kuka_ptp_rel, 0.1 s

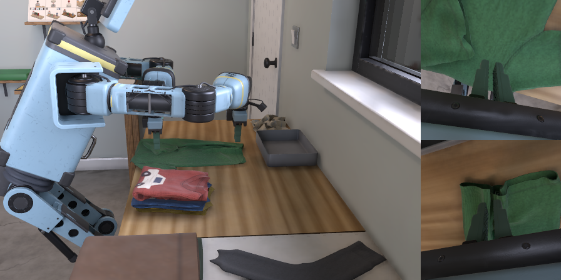R joints 117 31 -90 81 -89 81 -114, 598 -156 63, 3 13 -99, -28 -95 -13, 10. L joints 116 -15 -92 97 -93 98 -83, 299 -129 64, 3 15 -99, -26 -95 -15, 8. Torso joints 367. Base. Camera 37 -1469 602, 30 88 -36, 94 -33 0

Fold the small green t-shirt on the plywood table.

R: PTP_REL {A1 0.12, A2 -1.73, A3 -0.40, A4 -1.66, A5 -0.16, A6 0.72, A7 0.16}
R: GRIP(13.0)
L: PTP_REL {A1 0.01, A2 -0.12, A3 0.00, A4 -0.11, A5 0.01, A6 0.01, A7 0.01}
L: GRIP(9.2)
